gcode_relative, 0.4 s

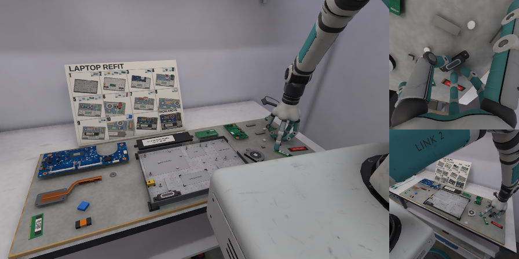R 600 -277 35, 0 0 -100, -41 -91 0, 30, tips 0 -23 147, 112 -36 130, 13 19 147, -14 18 147, -112 -37 129. Base. Camera -6 292 501, 81 -27 -52, -29 -96 5

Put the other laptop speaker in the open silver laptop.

G91 G1 X0.1 Y-0.4 Z-0.9 A0.0 B0.0 C0.0 S20.9
M100 (thumb) 0.0 6.0 0.0
M100 (middle) -2.8 -3.9 0.1
M100 (ring) 3.0 -4.7 0.0
